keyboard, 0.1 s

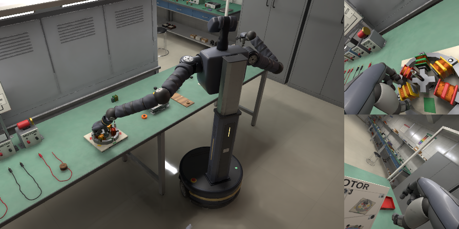R 591 894 2253, 6 89 45, -15 -44 89, 22, tips 15 21 124, 15 73 126, 6 43 74, -10 41 66, -21 39 59. L -438 1149 1348, -1 100 -1, 96 1 -27, 24, tips 14 -20 124, 15 -73 126, 7 -45 69, -10 -40 61, -22 -40 55. Base. Camera 1997, 0 59 81, 100 -1 0

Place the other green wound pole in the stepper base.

R> x1 L> r11 x1 middle 0 0 1 little 0 -1 1
